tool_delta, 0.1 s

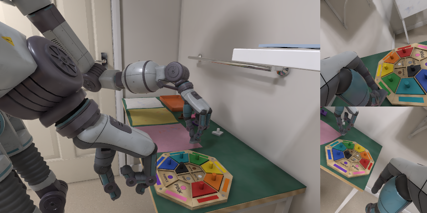R -55 267 287, -1 100 1, 96 1 28, 14, tips 22 33 153, 23 82 155, 9 54 93. L 145 308 614, 3 99 -10, -70 9 71, 0, tips 21 -42 153, 25 -69 155, 9 -56 79. Base. Camera 1128, 1 31 95, 100 -3 0

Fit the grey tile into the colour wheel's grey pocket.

R500500500500500500499t500500500i500500500m500500500 L525487502500502517499t502488497i502511496m500500500 B500500500
